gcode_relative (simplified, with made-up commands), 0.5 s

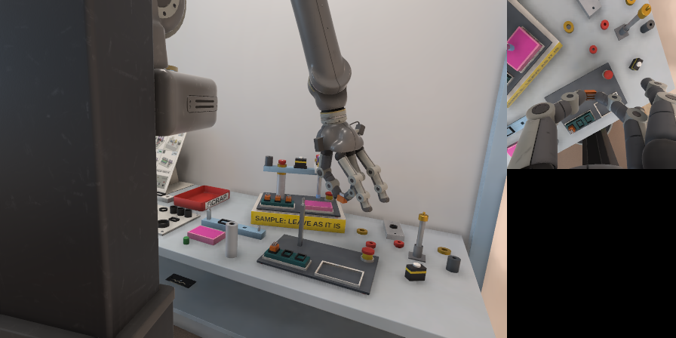R 413 -337 171, 9 -21 -97, -70 -71 9, 14, tips 0 -21 175, 30 94 176, 0 16 176, -30 95 176. Base. Camera -380 -292 385, 95 22 -21, 24 -97 4

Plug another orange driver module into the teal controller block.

G91 G1 X-58.0 Y76.7 Z38.1 A-0.3 B-0.2 C-35.0 S0.1
